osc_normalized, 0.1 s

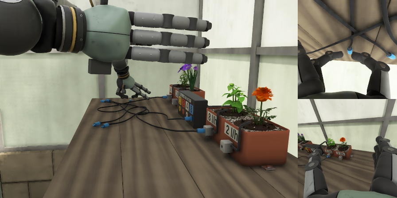R 448 -301 1115, 89 44 -7, 44 -90 -5, 126, tips 0 -75 145, 23 74 147, 0 74 147, -23 74 147. L 375 607 850, 20 49 -85, -97 23 -10, 17, tips 0 18 129, 23 -103 129, 0 -17 130, -23 -103 129. Base. Camera 387 -726 1099, 7 98 -19, 100 -7 0

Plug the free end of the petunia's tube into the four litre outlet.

[0.000, 0.000, 0.000, 0.000, 0.000, 0.000, -1.00, 0.000, 0.000, 0.000, 0.000, 0.000, 0.000, 0.000, 0.000, 0.000, 0.000, 0.000, 0.000, 0.002, 0.026, -0.021, -0.086, 0.039, -0.011, 0.72, 0.000, 0.000, 0.000, 0.000, 0.000, 0.000, 0.000, 0.000, 0.000, 0.000, 0.000, 0.000, 0.000, 0.000, 0.000]
